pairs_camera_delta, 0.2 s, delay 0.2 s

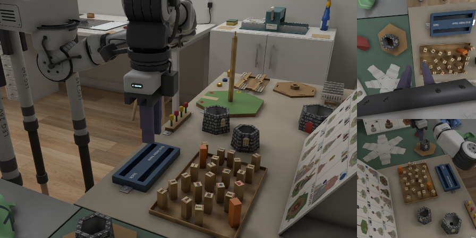R -48 23 611, -1 90 43, 28 -41 87, 26. Camera 495, 0 -90 -43

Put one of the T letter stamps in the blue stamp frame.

position x=+67 y=+83 z=+27 rotation rx=-0.5 ry=-7.1 rz=-3.7
